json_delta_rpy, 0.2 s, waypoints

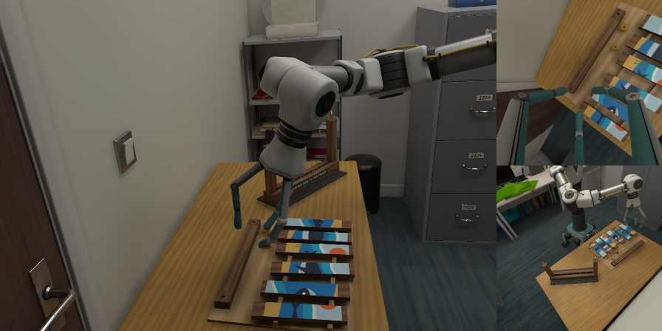R 695 -126 163, 37 -7 -93, -91 17 -38, 58, tips 0 -36 200, 31 18 200, -31 18 200. Base. Camera 679 574 595, 3 -92 -38, -100 0 -8

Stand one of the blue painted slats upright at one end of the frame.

{"arm": {"position": {"x": 0.2, "y": -0.2, "z": -27.2}, "grip": 0.34, "thumb": {"thumb_x": 0.0, "thumb_y": -0.2, "thumb_z": 0.0}, "index": {"index_x": 0.3, "index_y": 0.2, "index_z": 0.1}, "middle": {"middle_x": -0.2, "middle_y": 0.2, "middle_z": 0.1}}}
